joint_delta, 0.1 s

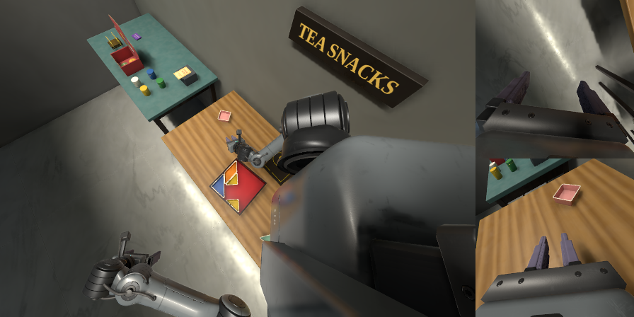R joints -29 40 -31 95 60 -41 -116, 267 -504 910, 48 -65 -58, -85 -52 -12, 26. L joints 15 -5 -15 92 8 -103 101, 514 114 1049, 7 -6 -100, -100 -6 -7, 94. Torso joints 655. Base. Head -83 69. Camera 167 -55 1762, 4 -36 -93, -99 -12 0

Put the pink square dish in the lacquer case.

R536487560446468433542500 B500500500
